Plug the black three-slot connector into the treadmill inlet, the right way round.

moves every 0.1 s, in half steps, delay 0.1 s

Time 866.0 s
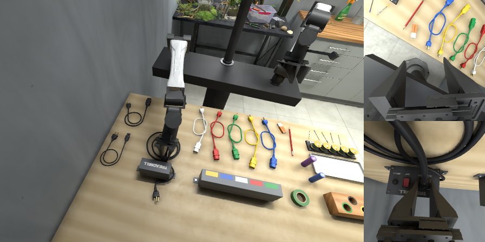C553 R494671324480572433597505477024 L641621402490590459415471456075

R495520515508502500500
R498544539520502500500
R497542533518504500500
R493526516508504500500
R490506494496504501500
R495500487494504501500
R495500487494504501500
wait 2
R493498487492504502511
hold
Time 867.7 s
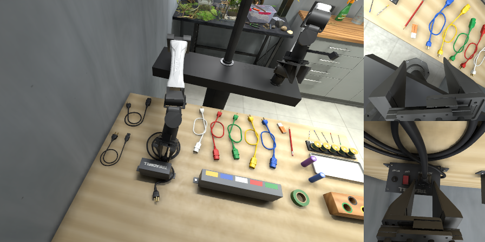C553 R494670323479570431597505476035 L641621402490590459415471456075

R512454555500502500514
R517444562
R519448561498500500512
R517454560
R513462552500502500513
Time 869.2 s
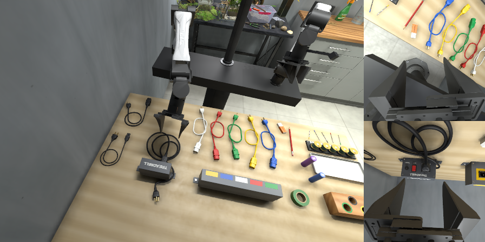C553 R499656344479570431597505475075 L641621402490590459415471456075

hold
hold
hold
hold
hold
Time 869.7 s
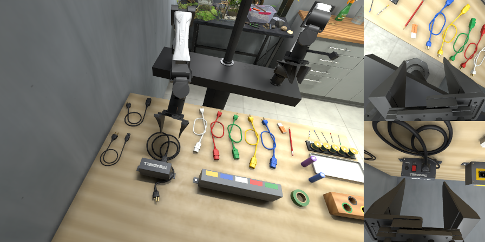C553 R499656344479570431597505475075 L641621402490590459415471456075

done
